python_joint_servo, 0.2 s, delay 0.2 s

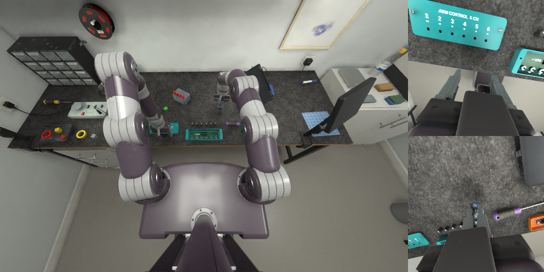R joints -8 68 9 53 0 49 15, 596 -109 113, 1 0 -100, -12 -99 0, 11. L joints 9 50 1 125 0 3 -10, 378 242 104, 1 0 -100, 0 -100 0, 68. Torso joints 751. Base. Head 0 64. Camera 5 1 855, 44 0 -90, 0 -100 0
right.servo_j([-0.146, 1.182, 0.161, 0.931, 0.003, 0.859, 0.260])
right.gripper.move(0.011)
left.servo_j([0.165, 0.879, 0.023, 2.182, 0.007, 0.048, -0.169])
left.gripper.move(0.068)
torso.move(0.751)
base.move(0.000, 0.000, 0.000)
head.move(0.000, 1.119)

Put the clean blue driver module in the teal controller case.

right.servo_j([-0.209, 1.026, 0.266, 1.122, 0.008, 0.721, -0.094])
right.gripper.move(0.000)
left.servo_j([0.165, 0.879, 0.023, 2.183, 0.006, 0.047, -0.168])
